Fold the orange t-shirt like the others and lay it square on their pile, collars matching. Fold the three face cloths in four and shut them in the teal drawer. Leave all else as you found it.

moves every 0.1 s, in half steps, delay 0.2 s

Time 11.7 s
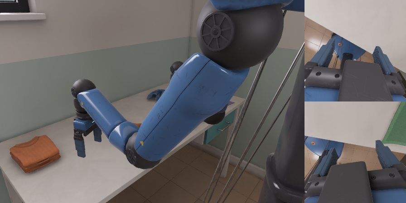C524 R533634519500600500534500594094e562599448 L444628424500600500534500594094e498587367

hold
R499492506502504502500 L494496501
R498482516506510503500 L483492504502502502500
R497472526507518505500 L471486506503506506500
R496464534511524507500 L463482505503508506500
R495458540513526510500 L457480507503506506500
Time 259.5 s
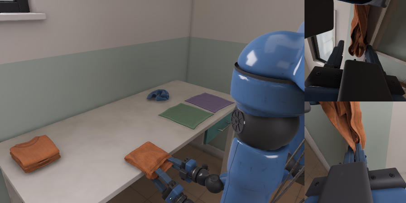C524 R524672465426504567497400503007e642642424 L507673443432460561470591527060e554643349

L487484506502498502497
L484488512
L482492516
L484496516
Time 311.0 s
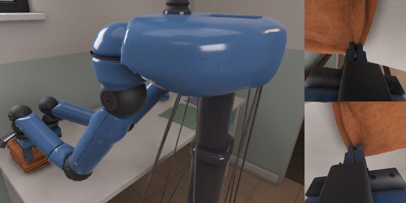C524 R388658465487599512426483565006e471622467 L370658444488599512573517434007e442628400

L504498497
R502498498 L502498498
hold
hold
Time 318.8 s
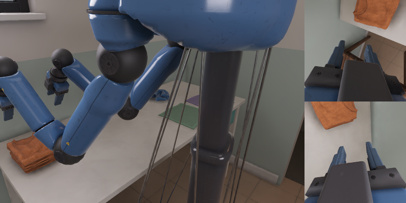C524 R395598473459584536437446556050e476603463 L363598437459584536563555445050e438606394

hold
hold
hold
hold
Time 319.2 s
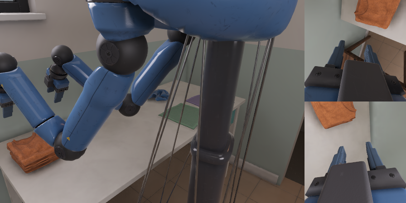C524 R395596473459584536437446556050e477600463 L363596437459584536563555445050e439603394

B499498498
B498494494
B497487488
B495480480
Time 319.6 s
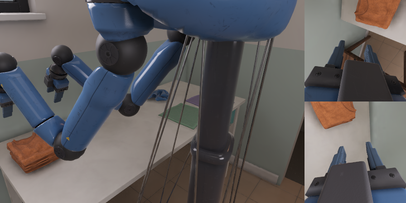C524 R395596473459584536437446556050e477600463 L363596438459584537563555445050e439603394

B493473473
B492468468
B490462463
B488458458
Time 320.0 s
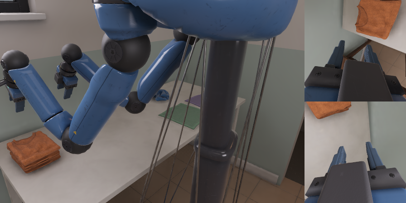C524 R403596487462584538440446559050e486600473 L369596453462584539560555441050e444603406

B487454454
B486451450
B485448447
B484445444
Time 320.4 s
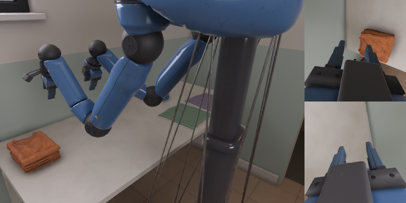C524 R426596516467584543448446566050e506600492 L388596487467584543551555434050e456603431

B483444443
B483444443
B483444443
B484445444
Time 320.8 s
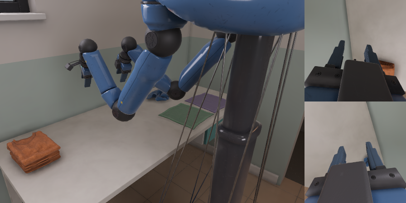C524 R462596551474584548461446574050e536600512 L420596529475584548539554426050e476603461

B485447447
B486450449
B487453453
B488457457
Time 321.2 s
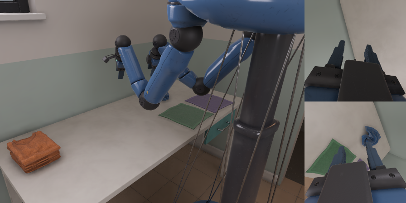C524 R505596578483584551474446580050e570600528 L459596564483584552526555420050e502603487

B490462462
B491467466
B493473472
B494479479
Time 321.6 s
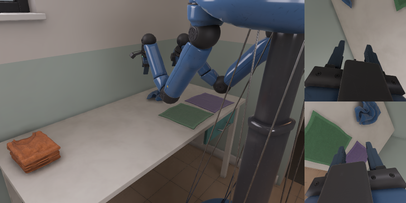C524 R541596595490584553485446583050e599600535 L494596586490584554515554417050e526603505

B496486486
B498492492
R494500497
hold
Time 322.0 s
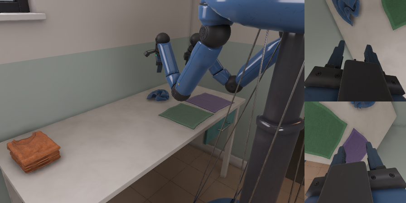C524 R560596601494584554491446584050e613600538 L512595596494584554509555417050e539603512

hold
hold
hold
hold
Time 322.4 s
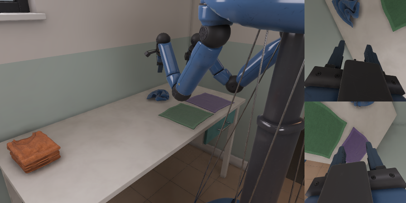C524 R560596601494584554491446584050e614600538 L512596596495584554509555417050e539603513

R503510488498502502500 L502510496498492498500
R503524478496506503497 L501524490497484494500
R502538468491508505500 L504538486497476490500
R503544460489510507500 L504544482496468487497
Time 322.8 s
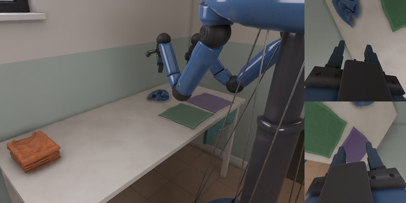C524 R561597600494584553492446584050e615600537 L513597596494584554511554417050e540603512

R505546456489512507500 L506546483496466487500
R507546459489512507500 L508546483496468487500
R507546459489510509500 L508546485494468487500
R505546460491510509497 L506544485494466487500
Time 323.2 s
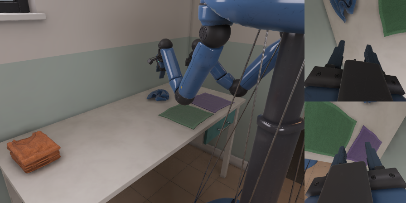C524 R561606592494588548501452588047e619604533 L514606593490586549534550420050e543606507

R503544462489512507500 L504544484496466487500
R503542462489512507500 L504542486496468487496
R503540462489510507500 L506542487494468487500
R504540464489510507497 L506540487494468487500
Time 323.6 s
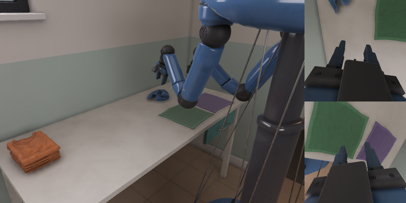C524 R562616583493591541512460591044e625608528 L515616589487589543558542430047e546609503

R504540466489512509500 L505538489496468487500
R502538468489512509500 L505538491496466487500
R502534470489510507500 L505536491496466487500
R502534470489510507500 L505534493496468487497
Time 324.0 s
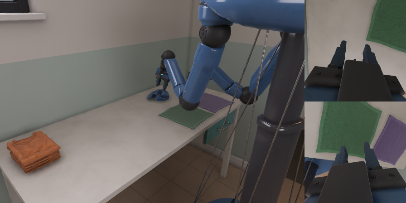C524 R563626575490593535522468592041e631611524 L516625586486593535578532446043e548610500

R502534470491512505500 L503534494496468487500
R501534472492512501497 L502532496495466489496
R501532472490510499500 L502532496495466491500
R503532472490510499496 L504530497495466491500
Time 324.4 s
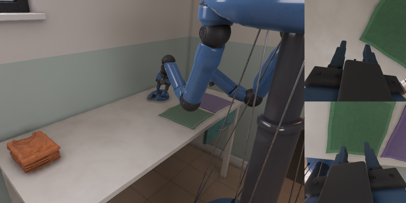C524 R563634568489595529532476592041e635613521 L517634585487595528592522467043e549611499

R503532474492512499500 L502530496495466491500
R501530474492512499500 L502530496495466493500
R501528474490510499500 L503530494495466493500
R503528476490510499500 L503528494497466492497
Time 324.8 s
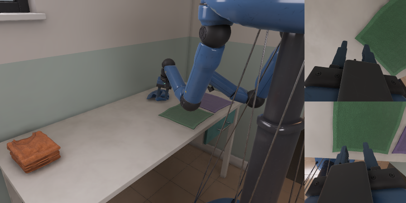C524 R563641562492597523540482590037e637613520 L518641584487597521599515492039e549610500

R503530476492510497500 L504528497497466492500
R501528476492510497497 L504528497495466491500
R501526476490512499500 L502526496495466491500
R503526478490512499500 L502524496495466491500
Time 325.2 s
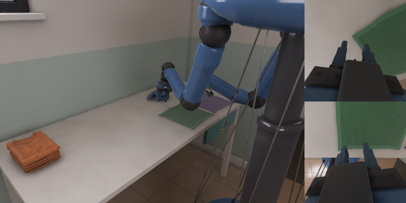C524 R564648557495598517547488588037e638614519 L518648583488598514598509518039e549610501

R503526478492510499500 L502524498495466491500
R500522480492510499500 L502524498495466493500
R500522480490512499500 L504522497497466494500
R500522482490512497500 L504522497497464492497
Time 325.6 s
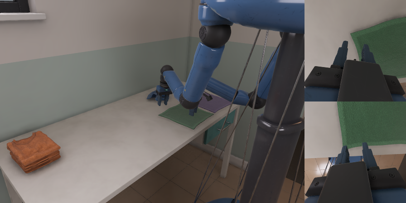C524 R564654552497599511554493584034e639614518 L519653582492599508590504543036e548609503

R500520482492510497500 L502522498495464491500
R498518484492510499497 L500518498495468491500
R500516488492508499500 L502514498497474494500
R499510492496506500500 L502510498499482496500
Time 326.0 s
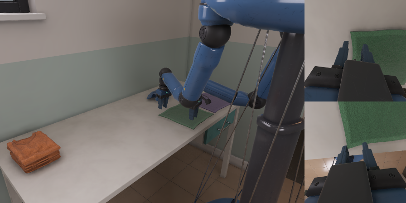C524 R564659547499600504561497579034e638614518 L520659582497600502575501566033e547608505

R500504496498502500497 L502504500498492498500
R500500498500500500497
hold
hold
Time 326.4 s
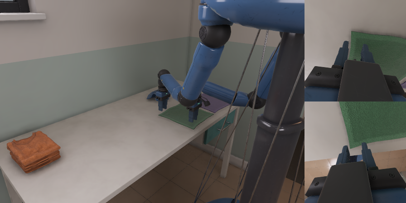C524 R564661545500600500564500576031e638614518 L520661582500600500565500576033e546607507

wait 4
L498498500
hold
hold
L500500500
hold
hold
R500506500 L500506498502498500500
R498514498502500498500 L500514498504498499500
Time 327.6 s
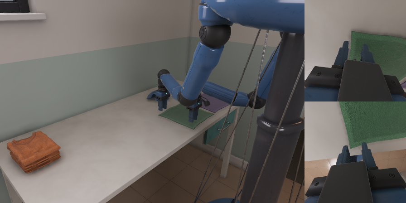C524 R564661545500600500564500576031e638614518 L520661582500600500565500576033e546607507

R496520498502502496500 L500520498504498497500
R496524498504502497500 L498524500504498497500
R496526498504502497500 L498528498504496497500
R497526496504502497500 L498526498504496497500
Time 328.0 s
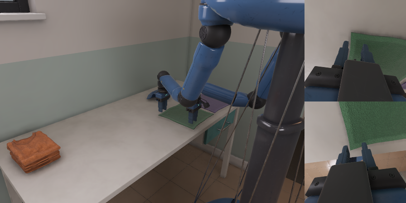C524 R563664545501600501565498576031e637614518 L520664582501600502564498577033e546608505

R496520498 L498520500
R498512498502500498500 L500514500502500498500
hold
R500500500
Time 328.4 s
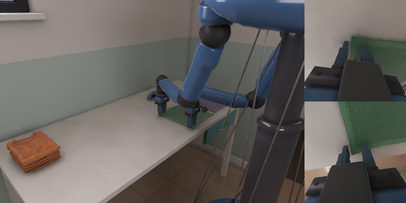C524 R562670545504600505566494575031e636613517 L519669581504600505562494578033e546608504

hold
R500500500
L500500500
R500502500 L500502500
R500504500 L500502500
R500506500 L500502500
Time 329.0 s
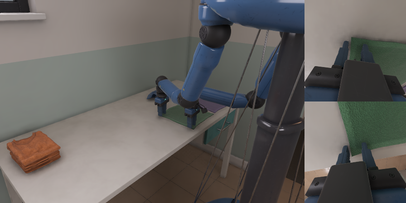C524 R562670545504600505566493575031e636613517 L519670581504600505562493578033e546608504

R500506500 L500502500
R500504500 L500502500
R500504500500500500497 L500502500500498500495
R502502500 L502502500
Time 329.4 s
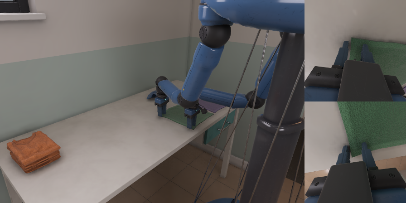C524 R562672545504600505566493575031e636613517 L519671581504600505562493578033e546608504

R502502500500500500490 L502500502502500500491
R502502502500500500490 L502500502
R504502502 L502500502500500500496
L504504502
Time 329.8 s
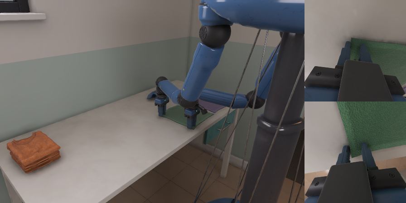C524 R562672545504600505566493575031e636613517 L519671582504600506561493579024e546608504

R502502502500500500490 L504506502500500500496
R502502502500500500493 L502506502
R502504502500500500490 L502506502500500500495
R502504502500500500497
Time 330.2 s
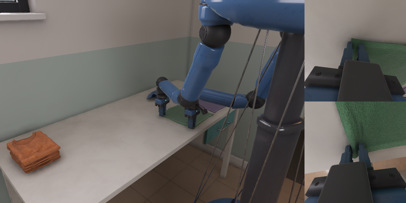C524 R563672545504600505566493575019e636613518 L520672582504600506561493579016e546608504

R504502502500500500497 L502504502500500500497
R503504504 L502506502
L504506502500500500497
R502504502
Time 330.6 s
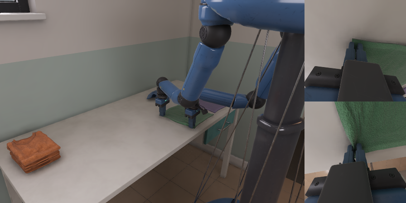C524 R563672545504600505566493575012e637614518 L520672583504600506561493579008e546608505

R504504502 L502506502
L502506502
R504506502 L502506502
R504506502500500500490 L502506502
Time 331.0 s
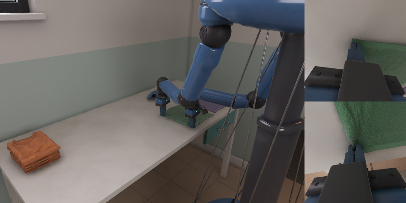C524 R564672546504600505566493575006e637614518 L521672583504600506561493579000e546608505

hold
hold
hold
hold
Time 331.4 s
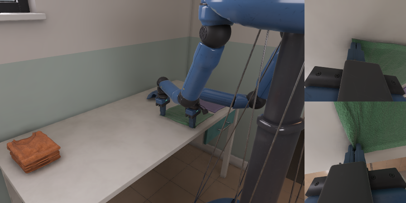C524 R564673546504600505566493575006e637614518 L521672583504600506561493579000e546608505

hold
hold
L500498500498500500500
L500496500496500501514
L502494502494500503500
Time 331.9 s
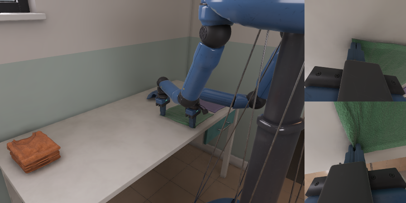C524 R564673546504600506566493575004e637614518 L521672583504600506561493579000e546608505

L504490502492500503530
L504490502494498503500
L503494504496498503500
hold
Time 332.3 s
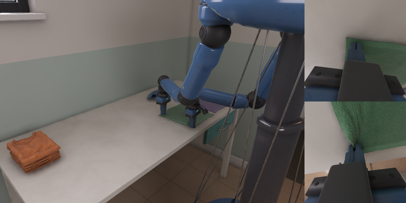C524 R564673546504600505566493575004e637614518 L521670584502600501561498579009e546607507

hold
L500500500
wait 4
L502500500
hold
hold
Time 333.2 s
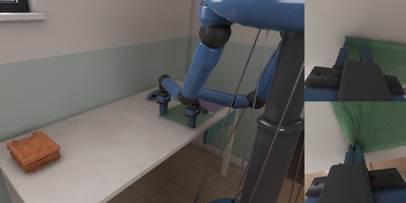C524 R564673546504600505566493575004e637614518 L522670584500600500561500579030e546606509

hold
L498502500
L495506495
L495508493
L497508496
L498506500
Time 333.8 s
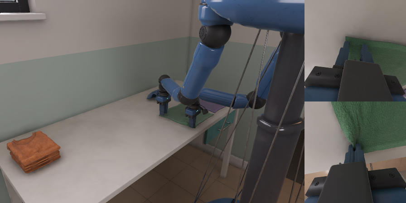C524 R564673546504600505566493575004e637614518 L521670584500600500561500579030e546606508

L500506502
L500506502500500500495
L502508502
hold
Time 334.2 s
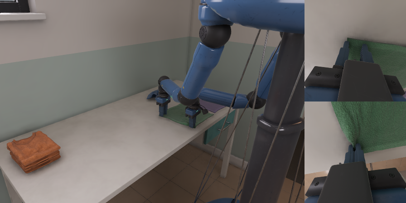C524 R564673546504600505566493575004e637614518 L521672583500600500561500579030e546607508

hold
hold
hold
L500508500500500500497
hold
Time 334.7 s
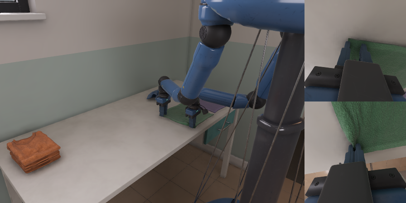C524 R564673546504600506566493575004e637614518 L521672583500600500561500579025e546606508

hold
hold
R502504500498500498500 L502508500498498500495
hold
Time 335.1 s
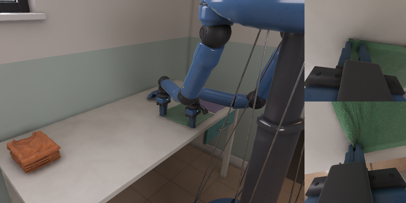C524 R564673546504600506566493575004e637614518 L521672583501600500561499579022e546606508

hold
hold
L502508500500500500497
hold
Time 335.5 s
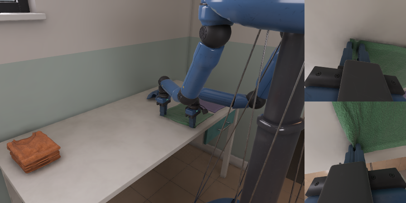C524 R564672546504600505566493575004e637614518 L521672584501600500560500580017e546606509

hold
hold
L502506500498502500496
L502508500
L502508500500500500500
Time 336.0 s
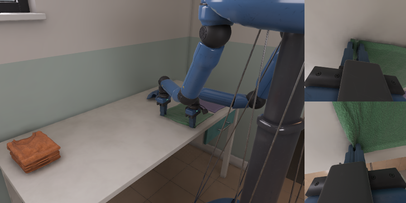C524 R564672546504600505566493575004e637614518 L522672584501600500560500580011e546606508

hold
L502508500500500500497
hold
hold
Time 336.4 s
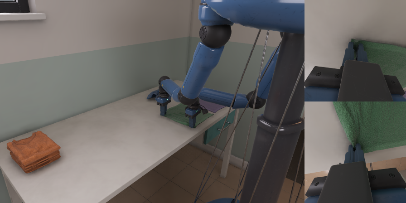C524 R564672546504600505566493575004e637614518 L522672584500600500561499579007e546606509

hold
L502510500498500500497
hold
L502508500
hold
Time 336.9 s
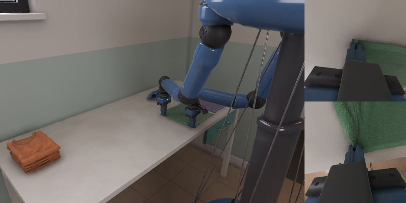C524 R564672546504600505566493575004e637614518 L522672584500600500561500580004e546606509

L504508500
hold
L502508500
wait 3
R502498502496500503500 L504500502500502500500
R505488505493498507500 L505492505498506502500
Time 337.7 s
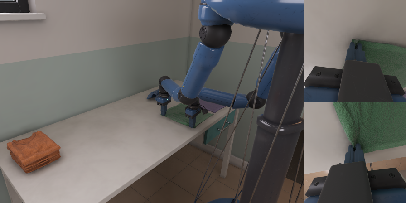C524 R564672546504600505566493575004e637614518 L522672584500600500561500580004e546606509

R507478507489498509500 L507482507496508503500
R509472509487498510500 L507472509495508505500
R511470511489500509500 L509470511493506505500
R512472514491500507500 L510470513493502505500
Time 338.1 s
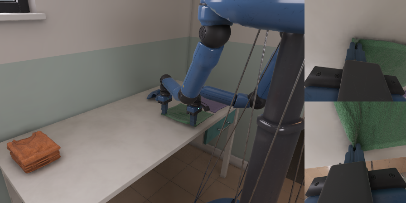C524 R565669548499600499565502576004e639614518 L523670586498600498564503577004e547606510

R512474518491502507500 L510472515493502507500
R512476518493502505500 L510476517491502507500
R510482513494500503500 L510482515493502505500
R507488511496500503500 L509486511496502503500
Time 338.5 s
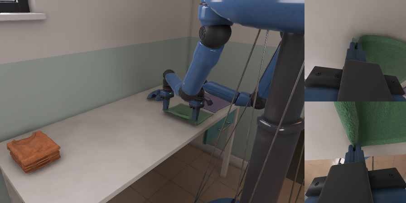C524 R568663551493599492565511575004e642615519 L525663589493599493565510575004e548603515

R503494506 L503494504
R502498500
hold
hold
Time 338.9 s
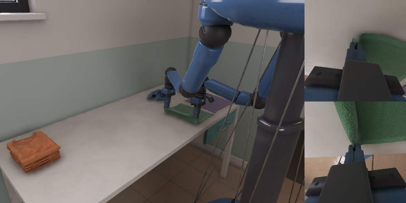C524 R569661553491599490565514575004e643615520 L527661591491599489566514574004e549601519

B500499500
B504492500
B510480500
B516467500
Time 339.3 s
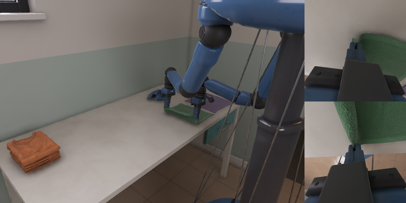C524 R569661553491599490565513575004e643615520 L527661591491599490566514574004e549601519

B520457500
B523451500
R505500505498500502500 B524450499
B522455499
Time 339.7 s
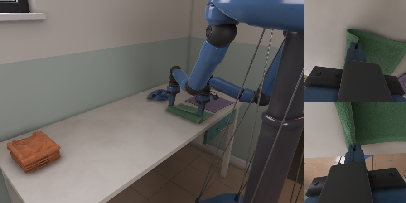C524 R581661566491599490565513575004e652615530 L538661603492599490566513574004e558601529

B517464500
B511477501
B505490500
hold
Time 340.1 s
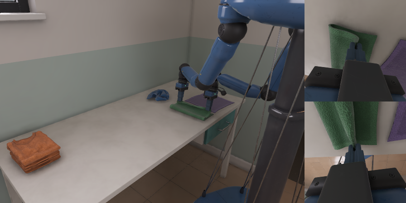C524 R596661583490599489565515575004e668615547 L553661620491599489566514574004e574601547

hold
hold
hold
hold
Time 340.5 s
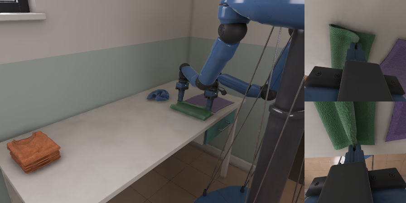C524 R595661582491599490565514575004e669615549 L553661620491599490566513574004e575601548

hold
hold
hold
hold
